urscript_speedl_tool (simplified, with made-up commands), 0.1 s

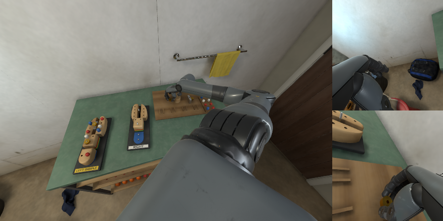R 32 586 601, 0 100 0, -84 0 54, 17, tips 16 30 123, 25 64 124, 6 64 124, -13 40 62. L -559 273 -204, 0 100 0, 79 0 -61, 96, tips 17 13 122, 29 -106 123, 6 -107 125, -18 -107 121. Base. Head -52 50. Camera 630, 0 77 64, 100 0 0

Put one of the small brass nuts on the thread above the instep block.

right: speedl(in_tool([0.145, 0.037, -0.167, -0.02, -0.01, -1.38]), a=5)
right: rq_move(248)
right: set_thumb([0.000, 0.000, 0.000])
right: set_index([0.000, 0.000, 0.000])
right: set_middle([0.000, 0.000, 0.000])
right: set_ring([0.000, 0.000, -0.017])
left: speedl(in_tool([0.000, 0.000, 0.000, 0.00, 0.00, 0.00]), a=5)
left: rq_move(0)
left: set_thumb([0.000, 0.000, 0.000])
left: set_index([0.000, 0.000, 0.000])
left: set_middle([0.000, 0.000, 0.000])
left: set_ring([0.000, 0.000, 0.000])
set_base([0.000, 0.000, 0.00])
set_head([0.00, 0.00])
